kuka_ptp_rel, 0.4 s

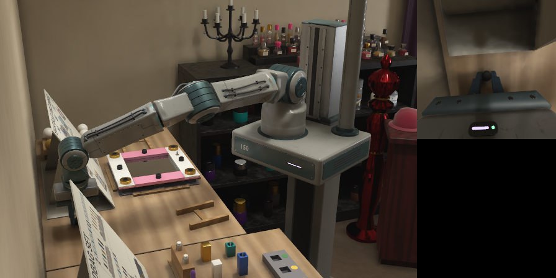R joints -4 83 -50 43 40 69 90, 726 -193 16, -9 -20 -98, -91 43 0, 21. Torso joints 559. Base. Camera 1373 959 760, -66 -65 -37, -70 71 0

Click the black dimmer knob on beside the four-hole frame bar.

PTP_REL {A1 -0.90, A2 -1.87, A3 -0.07, A4 2.53, A5 -0.32, A6 -0.15, A7 -0.90}
GRIP(0.0)
